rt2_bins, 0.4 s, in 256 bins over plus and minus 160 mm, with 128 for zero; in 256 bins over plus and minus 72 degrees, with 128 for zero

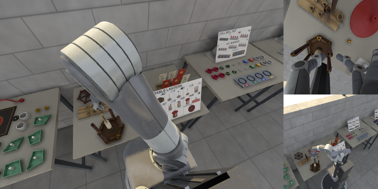R 465 229 1009, 4 -5 -100, 50 -87 6, 33, tips 0 -29 175, 30 124 157, 0 27 178, -30 124 157. Base. Camera 8 133 1680, 55 -19 -81, -33 -95 0

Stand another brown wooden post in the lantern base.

0 183 168 146 127 128 127 200 128 128 128 128 128 128 128 128 128 128 128 128 128 128 128
